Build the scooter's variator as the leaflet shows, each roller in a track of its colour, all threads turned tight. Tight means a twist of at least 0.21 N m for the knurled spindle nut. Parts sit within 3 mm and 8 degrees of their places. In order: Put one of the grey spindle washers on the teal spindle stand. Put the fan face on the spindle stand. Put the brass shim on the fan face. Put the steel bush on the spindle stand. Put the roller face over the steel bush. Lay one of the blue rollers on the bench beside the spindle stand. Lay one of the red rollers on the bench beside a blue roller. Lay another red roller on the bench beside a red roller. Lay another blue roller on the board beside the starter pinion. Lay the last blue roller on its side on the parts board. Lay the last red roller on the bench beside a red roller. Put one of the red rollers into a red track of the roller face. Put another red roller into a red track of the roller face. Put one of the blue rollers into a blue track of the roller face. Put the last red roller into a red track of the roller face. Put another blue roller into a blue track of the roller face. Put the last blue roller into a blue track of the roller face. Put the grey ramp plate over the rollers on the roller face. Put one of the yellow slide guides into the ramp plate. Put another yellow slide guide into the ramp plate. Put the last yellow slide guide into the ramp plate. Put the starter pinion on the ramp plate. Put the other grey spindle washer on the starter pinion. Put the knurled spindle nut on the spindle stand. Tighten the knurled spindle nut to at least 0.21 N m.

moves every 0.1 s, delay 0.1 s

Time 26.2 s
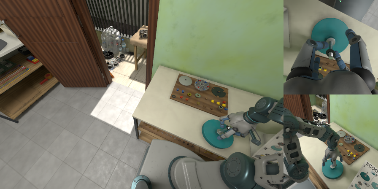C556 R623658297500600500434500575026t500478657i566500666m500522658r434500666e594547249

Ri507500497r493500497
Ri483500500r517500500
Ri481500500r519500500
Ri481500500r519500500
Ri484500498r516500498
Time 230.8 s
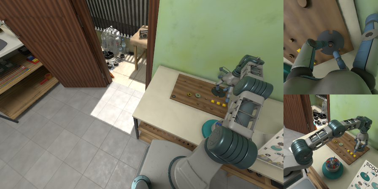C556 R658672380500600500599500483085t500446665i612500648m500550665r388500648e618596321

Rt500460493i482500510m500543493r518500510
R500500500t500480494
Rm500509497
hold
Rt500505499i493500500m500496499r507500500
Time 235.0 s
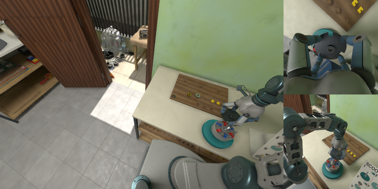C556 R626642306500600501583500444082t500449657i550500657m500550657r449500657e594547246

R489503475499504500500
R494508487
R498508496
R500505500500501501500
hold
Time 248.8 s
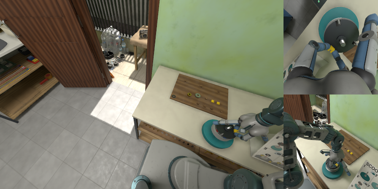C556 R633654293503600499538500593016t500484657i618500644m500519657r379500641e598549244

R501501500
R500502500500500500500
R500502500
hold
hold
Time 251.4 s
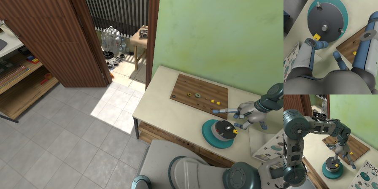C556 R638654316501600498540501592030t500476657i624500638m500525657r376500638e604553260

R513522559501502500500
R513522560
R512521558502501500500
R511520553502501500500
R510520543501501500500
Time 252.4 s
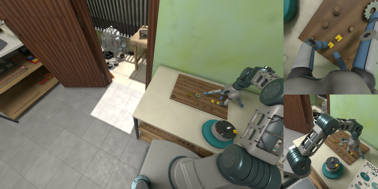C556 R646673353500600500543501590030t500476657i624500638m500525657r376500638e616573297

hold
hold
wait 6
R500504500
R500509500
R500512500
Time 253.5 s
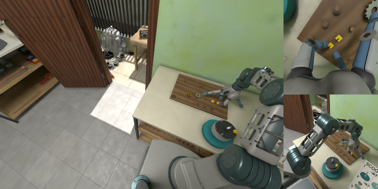C556 R646675353500600500543500591030t500476657i624500638m500525657r376500638e616574298

R500513499
R500511499
R500507500
Re501505498
hold
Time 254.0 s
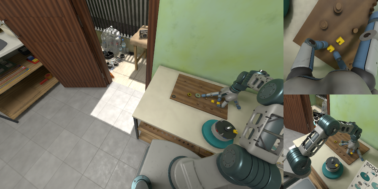C556 R646679353500600500543500591030t500476657i624500638m500525657r376500638e617576299

R500500499
hold
hold
Rt500504500m500496500
hold
Rt500504500m500496500
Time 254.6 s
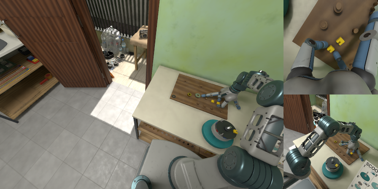C556 R646679353500600500543500591025t500478657i624500638m500522657r376500638e617577298

Rt500504500m500496500
Rt500504500m500496500
Rt500504500m500496500
Rt500504500m500496500
Rt500501500m500499500
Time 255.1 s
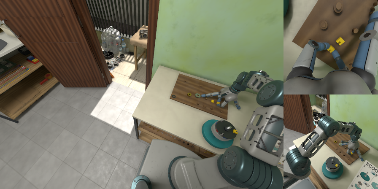C556 R646679353500600500543500591016t500483658i624500638m500518658r376500638e617577298

Rt500501499i499500501m500498499r501500501
Ri498500502r502500502
Rt500503499i497500502m500496498r503500502
Ri498500502r502500502
Ri498500502r502500502
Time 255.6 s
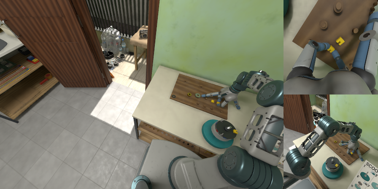C556 R646679353500600500543500591015t500484657i621500641m500518657r379500641e617577298

Rt500502499i496500503r504500503
Ri498500501r502500501
R500499500
R499493500i499500501r501500501
R496486500500502500500
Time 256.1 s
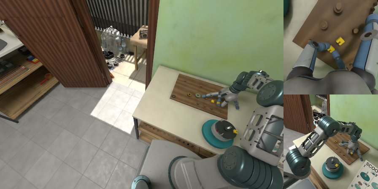C556 R646678352500600500543500590015t500484657i618500643m500518657r382500643e616576298

R483483498500511500500
R467484496500520500500
R455486494500527500500
R450488494500531500500
R448489494500533500500
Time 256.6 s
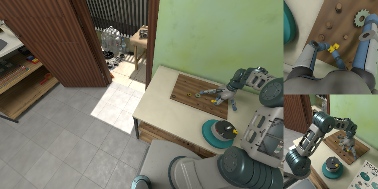C556 R628670351500600501573499569015t500484657i617500644m500518657r383500644e607566293

R447489493499533500500
R449488492499533501500
R451488491500533501500
R457489489500532501500
R463489485500532501500
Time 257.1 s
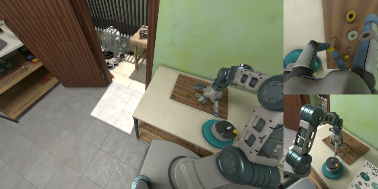C556 R602664346501600501599499515015t500484657i617500644m500518657r383500644e594557287

R471489480499533501500
R479489476499533500500
R487489472500533500500e497491470
R494488468500532500500
R503488462500532501500
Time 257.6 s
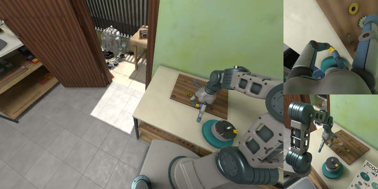C556 R593659334501600501593499462015t500484657i617500644m500518657r383500644e591551273

R509489459499533501500
R515489456499533501500
R520488453499532500500
R522489452500532500500
R522489452500532500500
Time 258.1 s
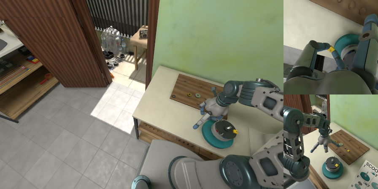C556 R599653312500600500555500417015t500484657i617500644m500518657r383500644e592547249

R520490455499530500500
R518491460499527500500
R515494468499523500500
R511497475499518500500
R507502486499510500500
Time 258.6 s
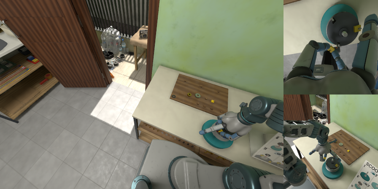C556 R609649290500600501506501400015t500484657i617500644m500518657r383500644e588548230

R503506495
R501506499
hold
hold
hold
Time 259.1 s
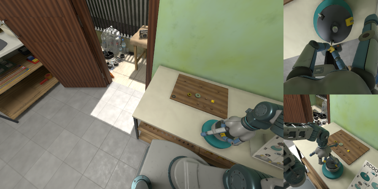C556 R610650288500600500503500400015t500484657i617500644m500518657r383500644e588547230

hold
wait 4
R505500502
R511500504
R514500505
R513500505
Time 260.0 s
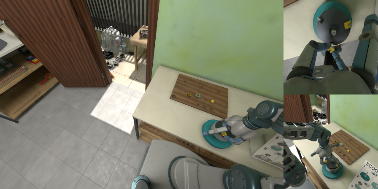C556 R613650289500600500503500400015t500484657i617500644m500518657r383500644e589547233

R509500504
R504502502500499500500
R501503501
R500504500
R500504500
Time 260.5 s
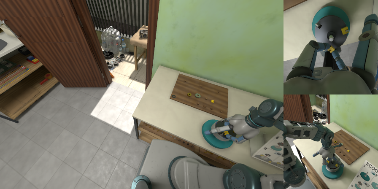C556 R616652290500600500504500400015t500484657i617500644m500518657r383500644e590547236

R500504500
R499503501500499500500
R499502502501497500500
R499502502501491500500
R499502501500485500500
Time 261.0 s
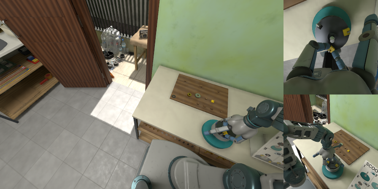C556 R616653291500600501513501401015t500484657i617500644m500518657r383500644e591547237

R498501501500481500500
R498501502500480500500
R498501501500480500500
R498501501500481500500
R498501500499482501500
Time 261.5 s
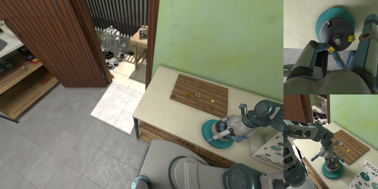C556 R615654292500600500547500412015t500484657i617500644m500518657r383500644e591547237

R499501498499484502500
R499501497499488502500
R499501497499492502500
R499501498499496501500
R499501499
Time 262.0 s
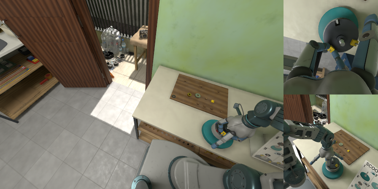C556 R614654290497600498561500421015t500484657i617500644m500518657r383500644e591547238

hold
R500501500
R500502500
R500502500
R499501501500503500500
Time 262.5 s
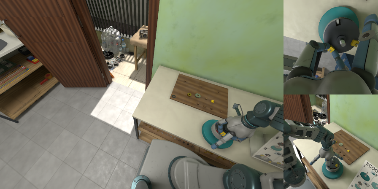C556 R614655290497600498561500421015t500484657i617500644m500518657r383500644e592547239

R499501502500506500500
hold
R499500500
hold
R500500500
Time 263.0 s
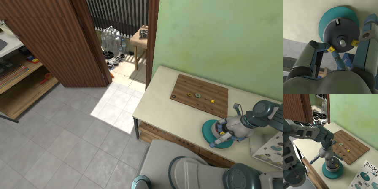C556 R613655291497600498557500418015t500484657i617500644m500518657r383500644e592547239

hold
Rt500501500m500498500
Rt500501500m500501500
R500499500t500498500m500502500
Rt500495500m500504500
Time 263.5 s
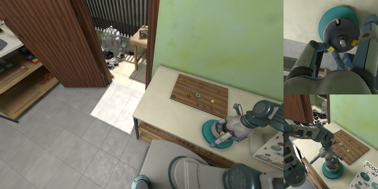C556 R613655291497600498557500418018t500483658i617500644m500519658r383500644e592547239

hold
Ri502500498r498500498
Ri504500496r496500496
Rt500499500
Ri503500498r497500498
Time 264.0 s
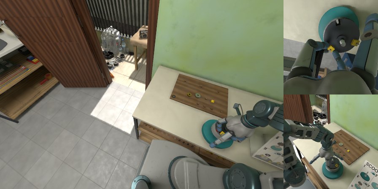C556 R613655291497600498557500418024t500479658i620500641m500522658r380500641e592547239

hold
hold
R500493500t500497500i501500499m500503500r499500499
R501485501
R506476505500495500500t500498500i502500498r498500498
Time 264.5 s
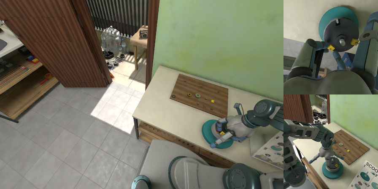C556 R614652291497600498557500418029t500476658i622500640m500524658r378500640e591547237

R514474511501487499500
R524486519501478499500
R531501525501471499500
R534510528501468499500e522506533
R533513529502467498500
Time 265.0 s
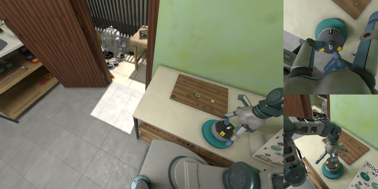C556 R628648302499600499588501453030t500475658i624500638m500525658r376500638e596548246

R530514528503467498500
R528514531503468499500
R523514533502468499500
R519514533502467499500
R514514535503467499500
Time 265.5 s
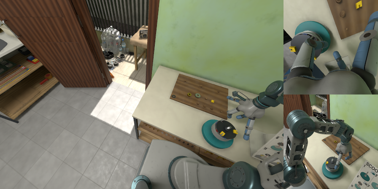C556 R641655319499600503599501511030t500475658i624500638m500525658r376500638e607554263

R509514537503468500500
R503514539503468500500
R499514541503467500500
R495513542502467501500
R492513543502468501500e507521532
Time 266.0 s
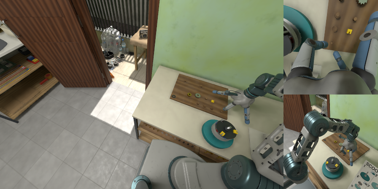C556 R641662341495600505576501565030t500475658i624500638m500525658r376500638e613563280

R490514542502469501500e506524531
R490514538502472501500e504521531
R493515530502478501500e504518527
R495517522501485501500
R498515510501492500500
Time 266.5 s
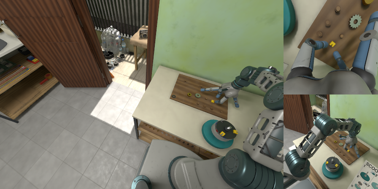C556 R637671357491599504543501590030t500475658i624500638m500525658r376500638e616574295

R500511503
R500506500
hold
hold
hold
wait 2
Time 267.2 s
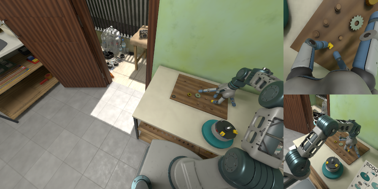C556 R637673357491600504543500590030t500475658i624500638m500525658r376500638e616575296

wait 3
R500504500
R500509500
R500513500
R500513500
R500510500
R500507500
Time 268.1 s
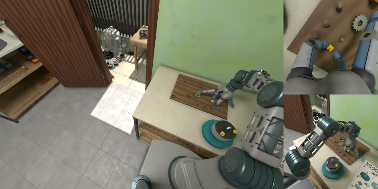C556 R637678357491600504543500590030t500475658i624500638m500525658r376500638e617577298

hold
hold
Rt500505500m500494500
hold
Rt500506500m500494500
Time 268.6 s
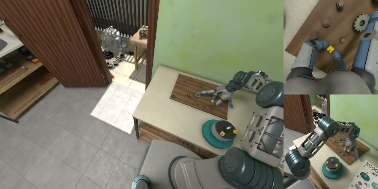C556 R637679357491600504543500590022t500480658i624500638m500520658r376500638e617578298

Rt500506500m500494500
Rt500506500m500494500
Rt500506500m500494500
Rt500502499i499500501m500496498r501500501
Ri498500502r502500502
Rt500501498
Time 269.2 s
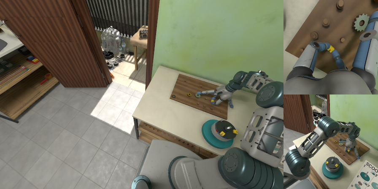C556 R637679357491600505543500590015t500484658i623500639m500517658r377500639e617578298

Ri498500502r502500502
hold
hold
R500494499
R499486497500497500500
R496480489500488500500
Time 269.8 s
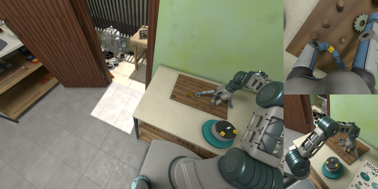C556 R637678357491600504542500591015t500483658i621500641m500517658r379500641e616576297

R492477479500478500500
R489478472499472501500
R488479469499469501500
R488481469500468500500
R488480468500468500500e490486471
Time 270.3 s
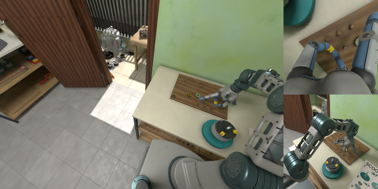C556 R632666342490600500493499600015t500483658i621500641m500517658r379500641e612566284

R488480468499468500500
R488480468499468500500
R487481469499468501500
R488481469499468501500
R488481469499469500500
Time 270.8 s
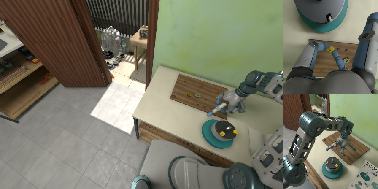C556 R625655325492600494439500579015t500483658i621500641m500517658r379500641e606559269

R488482471500470500500
R490485475500474500500
R493491479499480500500
R496499488499488500500
R498505496
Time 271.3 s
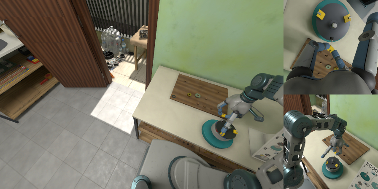C556 R621649314496600492413500549015t500483658i621500641m500517658r379500641e600553258

R500505500
hold
hold
hold
hold
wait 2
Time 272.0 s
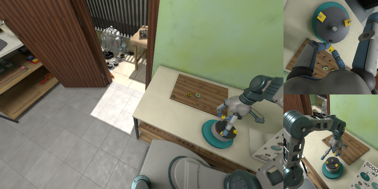C556 R621650313496600491412500547015t500483658i621500641m500517658r379500641e600554259

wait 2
R499500494
R497500489
R497500485500501501500
R497500486
R499501490
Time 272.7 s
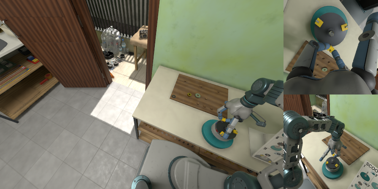C556 R619651308495600492412499548015t500483658i621500641m500517658r379500641e599552254

hold
R500503499
R501504500
R501504499
R501504500
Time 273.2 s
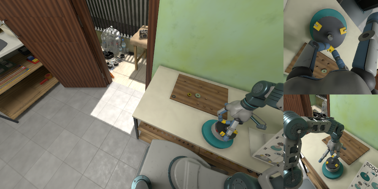C556 R620652307495599491412499548015t500483658i621500641m500517658r379500641e599552254

R501504500
R502503500500497500500
R502501500500490500500
R502501500500484500500
R501501501500481500500
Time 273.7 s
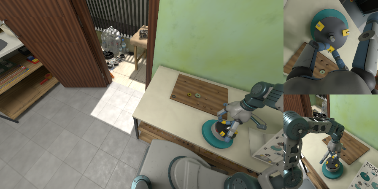C556 R621653307496599490406499533015t500483658i621500641m500517658r379500641e599553255

R501501501500480500500
R501501501500481499500
R501501501501481499500
R501501502502482500500
R501501502502484500500
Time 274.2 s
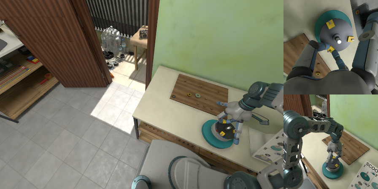C556 R621654308500600492400499499015t500483658i621500641m500517658r379500641e599553255

R500501502502488500500
R500501503502492500500e499502496
hold
R500501501
R500501501500500500500
